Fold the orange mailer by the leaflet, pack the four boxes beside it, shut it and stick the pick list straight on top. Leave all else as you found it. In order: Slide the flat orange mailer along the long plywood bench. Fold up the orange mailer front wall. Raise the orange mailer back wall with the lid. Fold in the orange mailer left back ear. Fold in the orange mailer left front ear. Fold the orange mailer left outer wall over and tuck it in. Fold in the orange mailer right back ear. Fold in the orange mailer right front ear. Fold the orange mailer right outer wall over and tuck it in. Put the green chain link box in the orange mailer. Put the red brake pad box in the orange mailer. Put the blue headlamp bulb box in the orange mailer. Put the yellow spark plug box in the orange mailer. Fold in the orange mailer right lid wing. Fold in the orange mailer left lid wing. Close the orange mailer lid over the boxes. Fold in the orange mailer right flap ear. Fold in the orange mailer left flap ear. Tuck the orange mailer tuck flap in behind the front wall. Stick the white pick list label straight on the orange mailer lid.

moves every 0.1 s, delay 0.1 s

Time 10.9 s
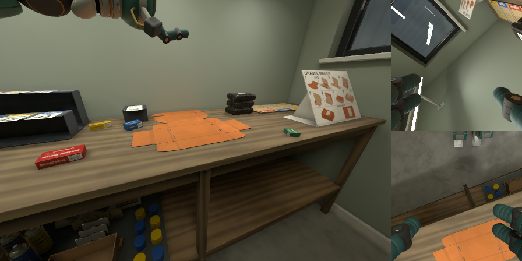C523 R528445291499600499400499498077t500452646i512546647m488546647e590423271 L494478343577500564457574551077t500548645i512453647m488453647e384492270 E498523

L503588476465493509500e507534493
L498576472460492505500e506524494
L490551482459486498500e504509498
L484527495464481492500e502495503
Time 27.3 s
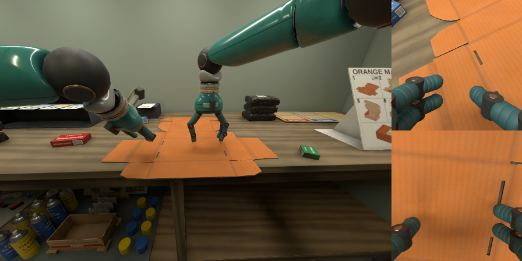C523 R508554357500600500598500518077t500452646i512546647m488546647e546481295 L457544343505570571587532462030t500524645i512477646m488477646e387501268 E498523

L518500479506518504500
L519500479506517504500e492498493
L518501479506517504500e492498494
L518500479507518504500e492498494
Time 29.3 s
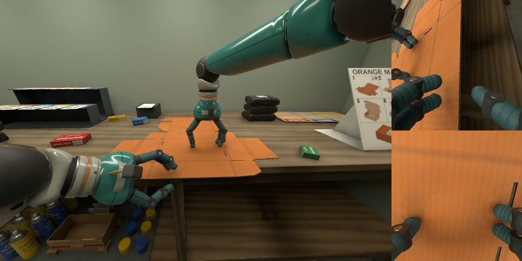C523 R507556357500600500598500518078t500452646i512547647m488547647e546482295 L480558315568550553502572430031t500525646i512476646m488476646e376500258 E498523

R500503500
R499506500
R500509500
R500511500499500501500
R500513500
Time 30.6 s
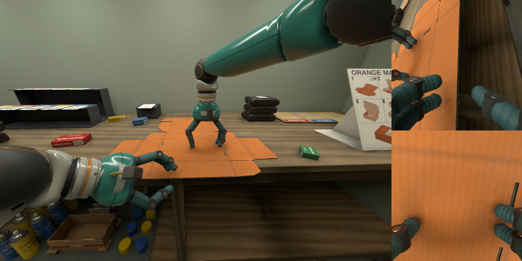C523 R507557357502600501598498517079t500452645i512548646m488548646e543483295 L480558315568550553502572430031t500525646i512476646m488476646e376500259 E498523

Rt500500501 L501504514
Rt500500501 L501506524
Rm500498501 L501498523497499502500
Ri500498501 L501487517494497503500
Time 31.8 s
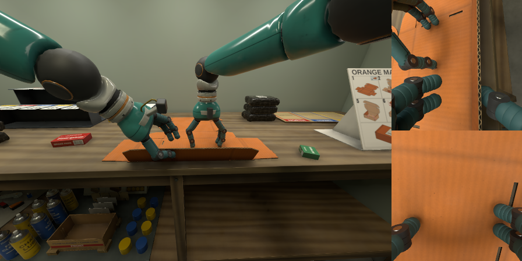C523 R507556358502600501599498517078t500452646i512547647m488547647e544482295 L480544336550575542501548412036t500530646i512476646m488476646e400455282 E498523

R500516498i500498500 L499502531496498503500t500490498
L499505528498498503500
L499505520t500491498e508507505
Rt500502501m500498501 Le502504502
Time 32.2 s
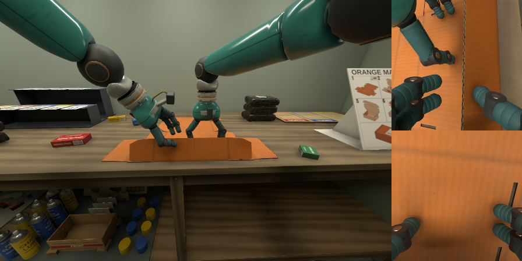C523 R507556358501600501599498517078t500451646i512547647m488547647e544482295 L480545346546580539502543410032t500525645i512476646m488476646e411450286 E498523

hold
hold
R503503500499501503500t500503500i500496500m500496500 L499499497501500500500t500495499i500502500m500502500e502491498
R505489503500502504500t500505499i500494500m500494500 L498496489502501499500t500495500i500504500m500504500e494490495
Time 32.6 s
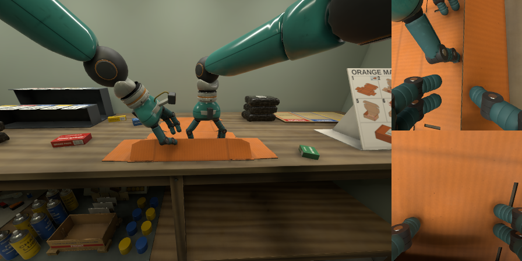C523 R507556358501600501599499517078t500452646i512547647m488547647e546482296 L480545347546580539502543410028t500522645i512476646m488476646e412448286 E498523

R507477505501503506500t500504499 L498494484502501499500t500497501i500504500m500504500e482498492
R510472509502505509500 L503499480501500501500t500503501i500504500m500504500e480510494
R515479512503508512500t500504500i500497500m500497500 L507506480500498504500i500504500m500504500
R518489515503510514500t500513499i500490499m500490499 L511511481499497506500i500504500m500504500
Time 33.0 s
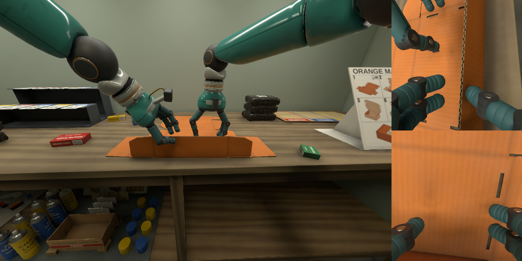C523 R511547360491600504599509510068t500456645i512542647m488542646e558477296 L481543339545579540501545411022t500520645i512481646m488481646e405451284 E498523

R519493517503511515500t500501500i500499500m500499500 L512511482498497506500i500504500m500504500
R518494516504511514500i500503500m500503500 L512511482498497506500i500504500m500504500
R518494515504510514500 L511510482498497506500i500504500m500504500
R518495515504510514500 L508507488i500504500m500504500
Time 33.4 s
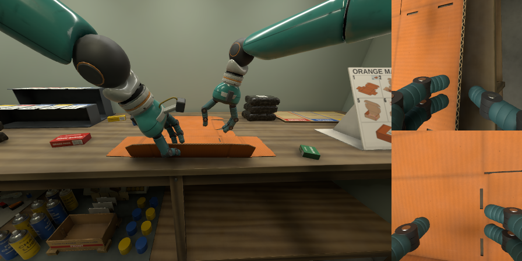C523 R518542367471595513595529496063t500460645i512539646m488540646e571478294 L485547331536584541502543410019t500522645i512485646m488485646e409454286 E498523

R518496516504510514500i500501500m500501500 L503504496i500504500m500499500
R517496516503510514500 L500503499i500504500
R517495515503510514500 L500502499500500500500i500505500
R518495515504510514500 Lt500498499i500501499m500502499
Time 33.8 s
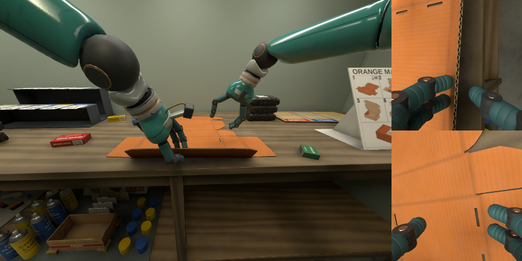C523 R525540373457587522587547486065t500458645i512541646m488541646e579481292 L486548329534585540502542409017t500522645i512489647m488486646e409454286 E498523

R518496515504510514500 L500501498t500490497i500506497m500509497
R516499515504511514500 L501501489t500482493i500512494m500515494
R514502515504511514500 L502500478t500478490i500516492m500517493e497501499
R511507513504510514500 L503500471500499500500t500485493
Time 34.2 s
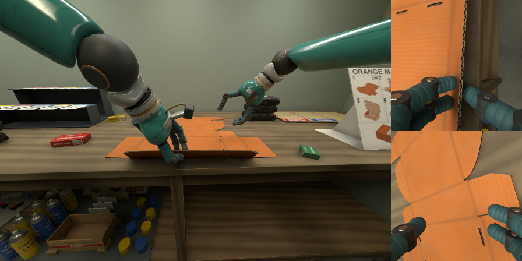C523 R533537381443573537570567476065t500458645i512541646m488541646e587488288 L486548326534585541502543410000t500511642i512496644m488493643e408455286 E498523

R509511512504510514500 L504501470t500485493i500514494m500513495
R506517512504510514500 L504502471t500485493
R504520511504510513500 L504502472499499500500m500513494
R503515506502507509500 L502502482t500483492i500515493m500514494
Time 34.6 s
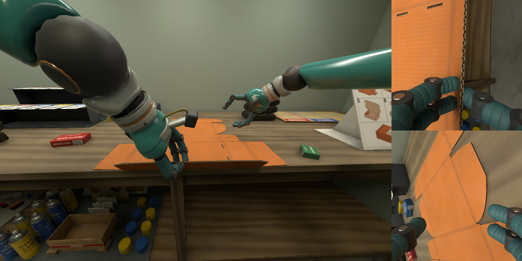C523 R536541386436560549553580472065t500458645i512541646m488541646e588495286 L488548315533585541502543410000t500511642i512496644m488494644e406457285 E498523

Re500504498 L501501493
hold
hold
R500502500
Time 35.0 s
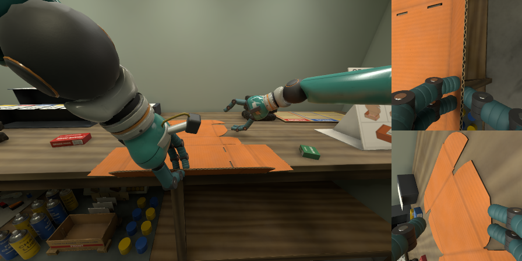C523 R537544388435554554545584470065t500458645i512541646m488541646e587499284 L488548310533585541503543410000t500511643i512496645m488495644e406458285 E498523

hold
hold
R499501500500501500500 L500501490e501499500
R499503500501503499500 L499499484499500500500
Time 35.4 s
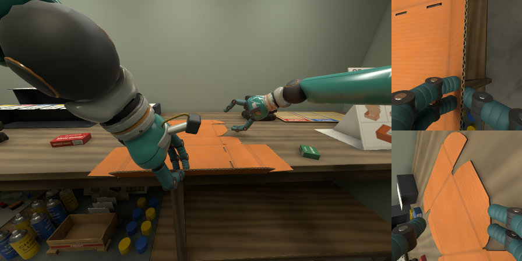C523 R537545388435554554545584470065t500458645i512541646m488541646e587499284 L488548310533585541503543410000t500511643i512496645m488495644e406458285 E498523

R500503500501504499500 L499486498496500500500
R500503500500503499500 L499471516492500500500t500482490i500515492m500515493
R500502501500503499500 L500462517491500500500
R500504501500503500500 L500461510491500500500e503458487
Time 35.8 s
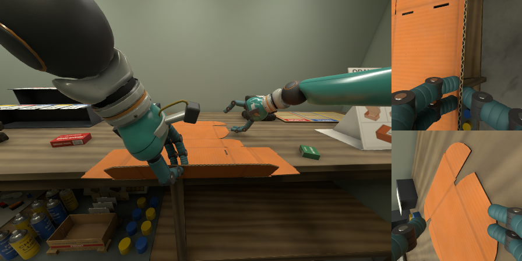C523 R537546388439554557545584469065t500458645i512541646m488541646e589499284 L488540310533588535503536407000t500510643i512496645m488495645e406446282 E498523

R500504500500503500500 L500462505490500500500
R498503501500503499500 L500461505490500499500
R488503505500502499500 L500462505490500499500
R477503510 L499466504491500500500
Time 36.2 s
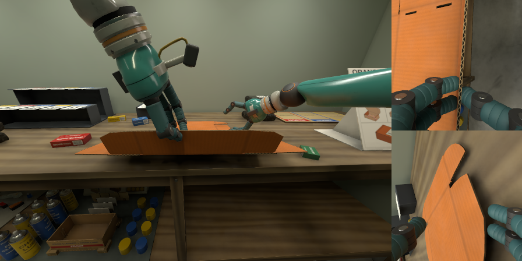C523 R536547389442555560544583467065t500458645i512541646m488541646e588499284 L488523313533592522503522403000t500510642i512496645m488495645e405435277 E498523

R472503513 L499479502494500500500
R475503512501500500500 L500496500498500500500
R485501505504499499500 L500516496504500500500
R495499499508497499500 L500532492508500501500e509501505
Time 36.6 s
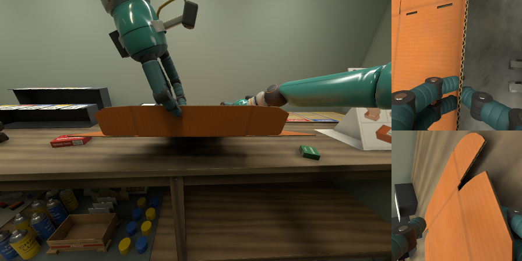C523 R525548394441554561544584468065t500458645i512541646m488541646e577500288 L488517313534593517503517402000t500510642i512496645m488495645e404435277 E498523

R501498495509495499500 L501537489509500501500
R501498495509495499500 L501537489509500500500
R500496496510495499500 L501537489509500500500
R500498495509495499500 L500539489509500500500
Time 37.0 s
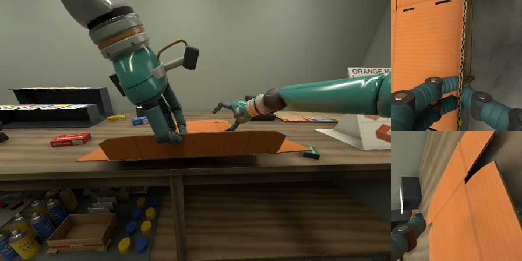C523 R525547393439548563547586481066t500458645i512541646m488541646e580503286 L487530310533590528504528404000t500510642i512496645m488496645e407437279 E498523

R500498495509495499500 L501538490509500500500
R501498496509496499500 L502534490509500500500e501540512
R500499497506498499500 L501521494506500500500
R500499499502499500500 L500507498
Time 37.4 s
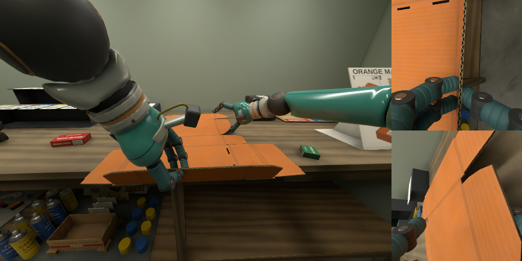C523 R525546390435540565550587497066t500458645i512541646m488541646e583508282 L488548305533586540504541409000t500510642i512496645m488495645e408455286 E498523

hold
hold
hold
hold
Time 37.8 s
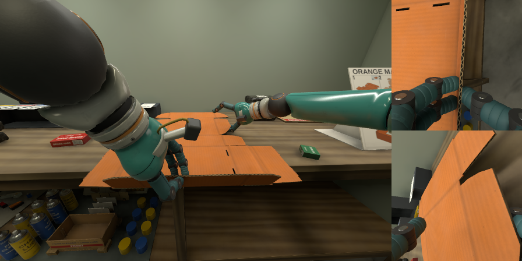C523 R525546390434539564550587498066t500458645i512541646m488541646e583509282 L488548305533585541504542409000t500510642i512496645m488495645e408456286 E498523

R500501504 L500501504
R499501508 L500501508
R497500510500499500500 L500501509
R498500509 L500501509
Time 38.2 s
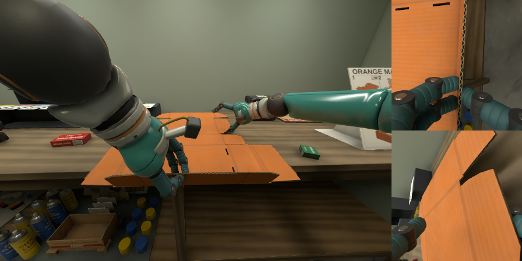C523 R525546393434539564550587498066t500458645i512541646m488541646e578508284 L488548307533585541504542409000t500510642i512496645m488496645e408455286 E498523

R498500505 L500501506t500483492i500517492m500515492
R500501502 L500501503500499500500
hold
hold
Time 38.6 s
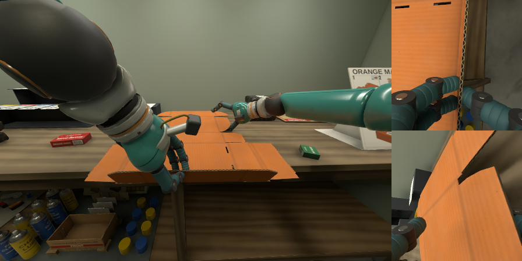C523 R524546394434539564550587498066t500458645i512541646m488541646e576508285 L488548309532585541504542410000t500511643i512497645m488496645e408455286 E498523

hold
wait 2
R500500501
hold
hold
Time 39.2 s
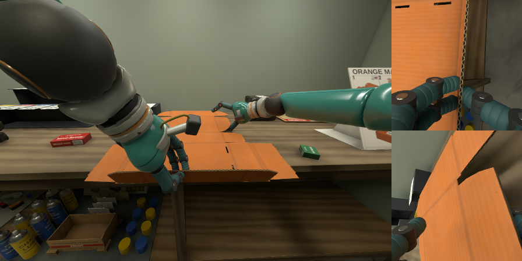C523 R524546394434539564550587498066t500458645i512541646m488541646e575507285 L488548309533585541504542410000t500511643i512497645m488496645e408455286 E498523

hold
L500500500
hold
hold
hold
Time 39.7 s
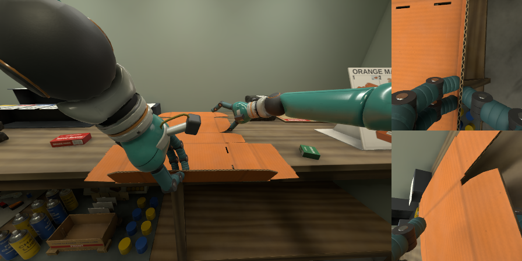C523 R524546394434539564550587498066t500458645i512541646m488541646e575507285 L488548308532585541504542410000t500511643i512497645m488496645e408455286 E498523

L500500500
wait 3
Lt500487494i500512494m500511495
Lt500496499i500504499m500503499
Lt500501500i500499500m500499500
Lt500502500i500498500m500498500
Lt500503500i500497500m500497500
Lt500504500i500495500m500495500
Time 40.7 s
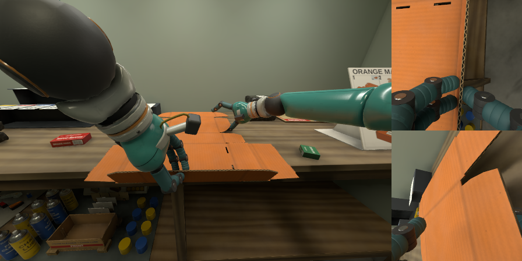C523 R524546394434539564550587498066t500458645i512541646m488541646e575507285 L488548308532585541505542409003t500514644i512494646m488493645e408455286 E498523

Lt500515501i500481500m500483501
Lt500523501i500479500m500478501
Lt500518501i500478501m500479501
Lt500508501i500486501
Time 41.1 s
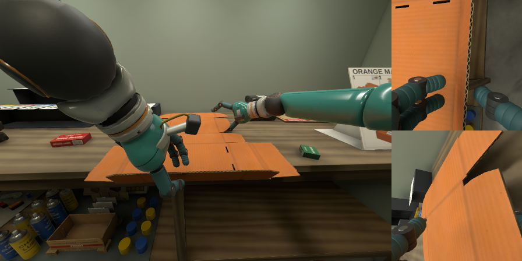C523 R524546394434539564550587498066t500458645i512541646m488541646e575507285 L488548308532585541504542409043t500534645i512474646m488473646e408455286 E498523

Li500492500m500493500
hold
Ri500499501 Li500498500m500498500
hold
hold
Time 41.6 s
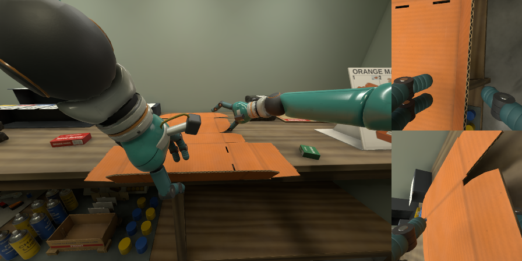C523 R524546394434539564550587498066t500458645i512541647m488541646e575507285 L488548308532585541504542409051t500535646i512466646m488466646e408455286 E498523

hold
L500498499
L500491496
L500484492
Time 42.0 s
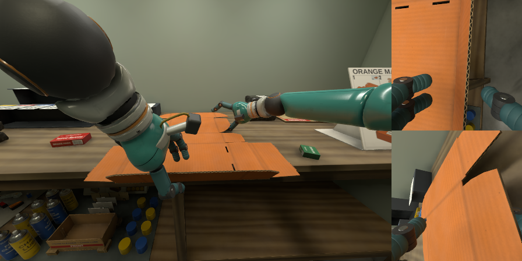C523 R524546394434539564550587498065t500458645i512541647m488541646e575507285 L488546308532585541504542409052t500535646i512466647m488466646e408454285 E498523

Ri500499499 L501479490
L501477495499501502500
L499475511495504506500e511461492
L499476526491507509500e520454491
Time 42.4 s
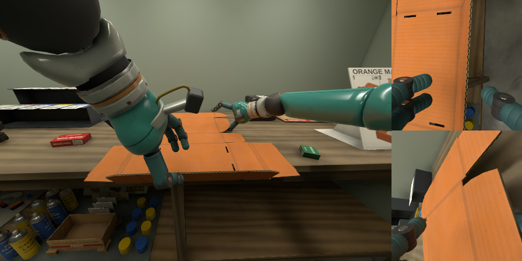C523 R524546394434539564550587498065t500458645i512540646m488541646e576508285 L488537307530588538500540408052t500535646i512466647m488466646e409443283 E498523

Ri500501500 L502483537490508510500
L504493542491508510500
L503502542490508510500
L500510539489509510500
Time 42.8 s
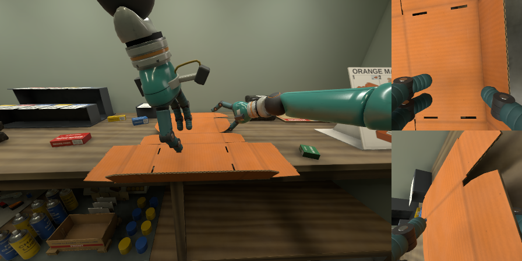C523 R524546395434539564550587498065t500458645i512541646m488541646e576507285 L489533324520596522485525404052t500535646i512466647m488466646e419438284 E498523

L495519532489509510500
L489528524490508510500
L488533515493507508500
L490535508496505505500
